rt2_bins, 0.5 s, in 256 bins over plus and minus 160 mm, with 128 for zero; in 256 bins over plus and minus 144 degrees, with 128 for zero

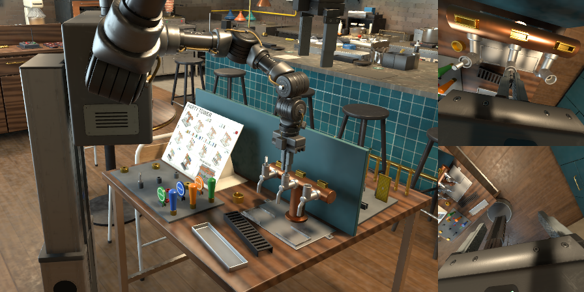R 436 -340 690, 0 0 -100, 0 -100 0, 110. L 575 182 225, 0 0 -100, 47 -88 0, 8. Base. Camera 140 -1113 817, 14 92 -36, 99 -15 2

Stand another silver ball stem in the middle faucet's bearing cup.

0 128 128 128 128 128 128 0 128 128 123 128 128 128 203 128 128 128
